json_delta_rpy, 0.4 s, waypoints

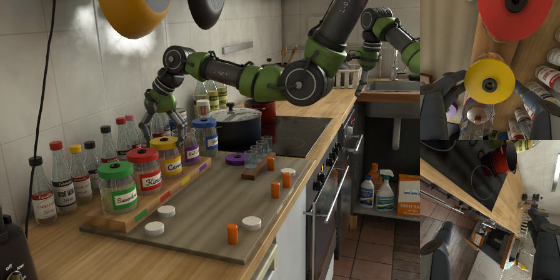R 350 -424 229, 62 -44 -65, 53 -38 76, 126, tips 0 -75 146, 12 74 147, -12 74 147. L 650 281 138, 0 0 -100, 94 34 0, 74, tips 0 46 145, 12 -46 146, -12 -45 146. Base. Camera -113 1100 460, 57 -77 -28, -81 -58 -6

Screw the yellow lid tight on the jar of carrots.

{"right": {"position": {"x": 1.1, "y": 0.4, "z": 0.1}, "rotation": {"roll": -0.1, "pitch": 0.1, "yaw": 0.0}, "index": {"index_x": 0.0, "index_y": -0.1, "index_z": 0.0}, "middle": {"middle_x": 0.0, "middle_y": -0.1, "middle_z": 0.0}}, "left": {"position": {"x": 0.1, "y": 0.4, "z": -4.4}, "rotation": {"roll": 0.0, "pitch": -0.4, "yaw": -3.1}, "grip": 0.47, "thumb": {"thumb_x": 0.0, "thumb_y": -18.2, "thumb_z": -2.0}, "index": {"index_x": 0.0, "index_y": 14.8, "index_z": -1.0}, "middle": {"middle_x": 0.0, "middle_y": 13.9, "middle_z": -1.0}}}
